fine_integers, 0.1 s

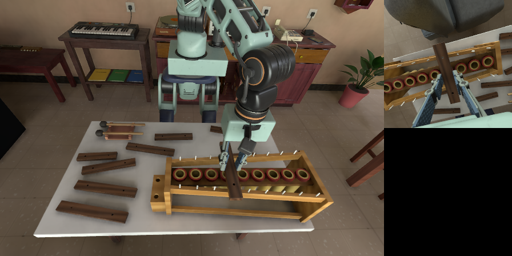R 598 98 958, 0 -1 -100, 0 -100 1, 31. Base. Camera 882 -42 1376, -71 6 -71, 3 100 5
59758,9768,95776,31365,32,38,3094,0,0,0

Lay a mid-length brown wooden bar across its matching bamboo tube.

59672,9879,95376,31366,36,32,2219,-10,5,-1
